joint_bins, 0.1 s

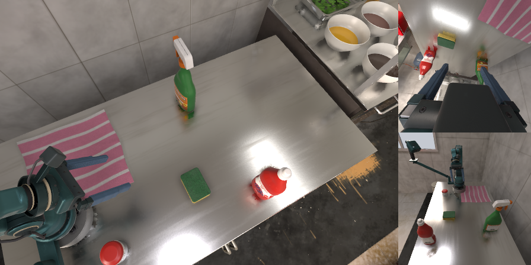R joints 1 -42 132 11 50 159, 209 -11 1033, 65 13 -75, -26 96 -6, 80. Camera 303 -205 1551, 23 34 -91, 88 -47 4

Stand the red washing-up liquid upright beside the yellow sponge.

123 141 118 110 136 121 255
